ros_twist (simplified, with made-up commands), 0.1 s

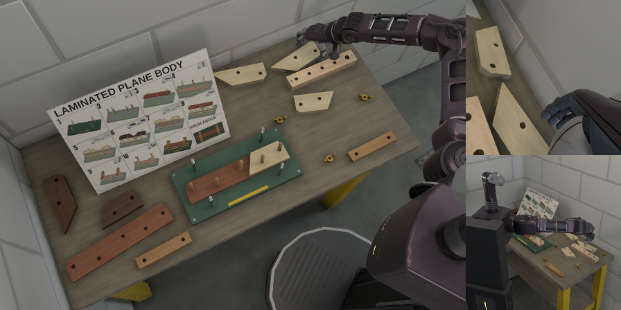R 478 -495 70, 0 0 -100, 99 -13 0, 68, tips 12 -1 104, 18 80 105, 3 80 105, -10 80 102, -23 79 90. Base. Camera 324 287 1177, 16 -31 -94, -87 -49 1

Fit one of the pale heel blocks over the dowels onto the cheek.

twist: {linear: {x: 0.007, y: -0.098, z: -0.031}, angular: {x: 0.01, y: 0.01, z: -0.65}}
gripper: {position: 0.068}
thumb: {thumb_x: 0.000, thumb_y: 0.000, thumb_z: 0.000}
index: {index_x: 0.000, index_y: 0.000, index_z: 0.000}
middle: {middle_x: 0.000, middle_y: 0.000, middle_z: 0.000}
ring: {ring_x: 0.000, ring_y: 0.000, ring_z: 0.000}
little: {little_x: 0.000, little_y: 0.000, little_z: 0.000}
cmd_vel: {linear: {x: 0.000, y: 0.000}, angular: {z: 0.00}}
